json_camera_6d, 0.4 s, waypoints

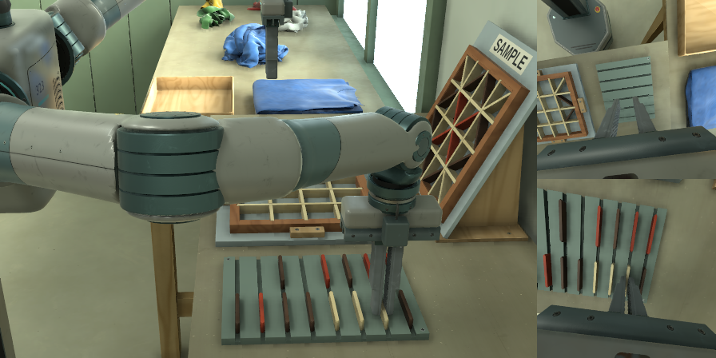R 165 181 984, -1 90 43, 100 -1 4, 6. L 7 -246 1545, 0 90 43, -4 -43 90, 30. Camera 602, 0 -90 -43
{"right": {"position": [0.165, 0.181, 0.984], "rotation": [-0.039, -0.428, 0.903, 0.999, -0.012, 0.038], "gripper": 0.006}, "left": {"position": [0.007, -0.246, 1.545], "rotation": [-0.999, 0.016, -0.041, -0.044, -0.431, 0.901], "gripper": 0.030}}

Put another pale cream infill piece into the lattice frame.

{"right": {"position": [0.165, 0.172, 0.980], "rotation": [-0.039, -0.428, 0.903, 0.999, -0.013, 0.037], "gripper": 0.000}, "left": {"position": [0.007, -0.246, 1.545], "rotation": [-0.999, 0.016, -0.041, -0.044, -0.431, 0.901], "gripper": 0.030}}
